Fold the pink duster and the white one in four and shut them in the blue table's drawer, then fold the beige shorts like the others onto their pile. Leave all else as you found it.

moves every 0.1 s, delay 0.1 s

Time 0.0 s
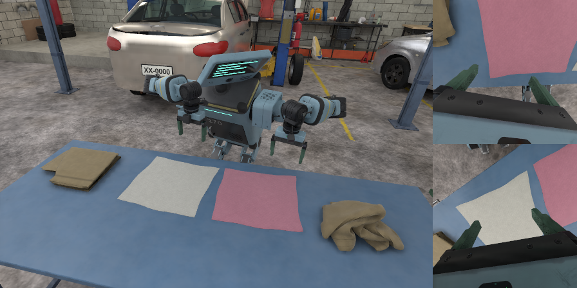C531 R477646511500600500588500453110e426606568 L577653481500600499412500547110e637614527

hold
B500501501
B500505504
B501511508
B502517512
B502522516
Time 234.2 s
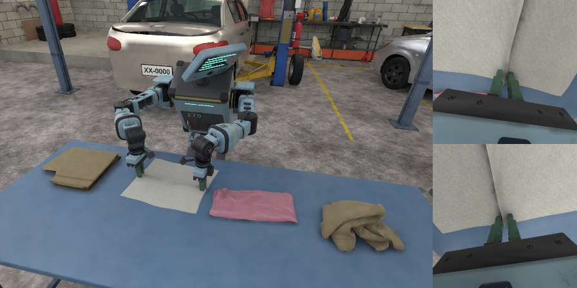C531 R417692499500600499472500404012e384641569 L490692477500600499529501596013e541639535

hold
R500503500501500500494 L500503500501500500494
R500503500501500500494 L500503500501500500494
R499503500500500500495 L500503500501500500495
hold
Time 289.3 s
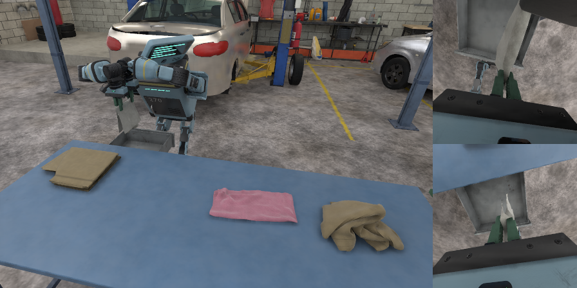C531 R371648588500600500402500520010e314613636 L378648619500600500402500519008e453606608

hold
hold
hold
hold
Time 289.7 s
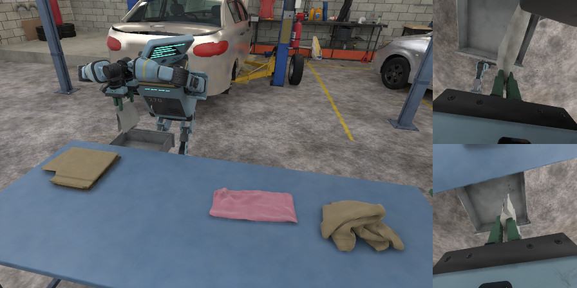C531 R371648588500600500402500520010e314613636 L378648619500600500402500519008e453606608

hold
hold
hold
hold
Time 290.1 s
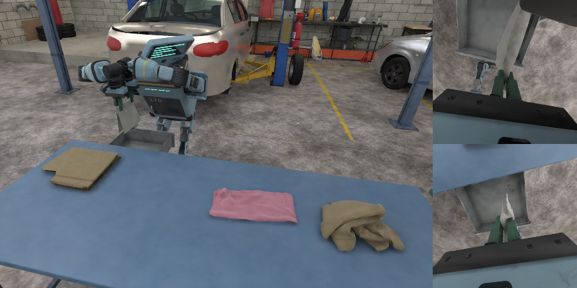C531 R371648588500600500402500520010e314613636 L378648619500600500402500519008e453606608

hold
hold
hold
hold
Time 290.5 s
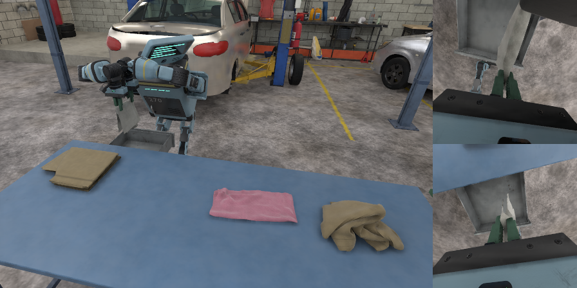C531 R371648588500600500402500520010e314613636 L378648619500600500402500519008e453606608

hold
hold
hold
R499502501 L499502501
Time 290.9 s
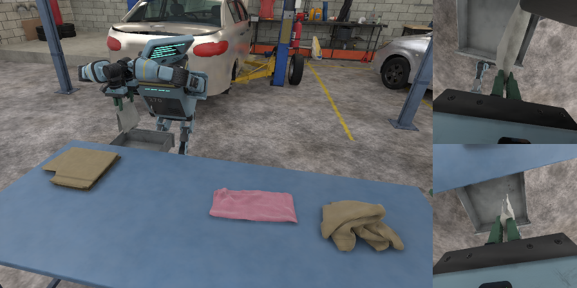C531 R371648588500600500402500520010e314613636 L378648619500600500402500519008e453606608

R497505502 L497505502
R493510503 L494510503
R490515505 L491515505
R488520506 L488520506500501500500
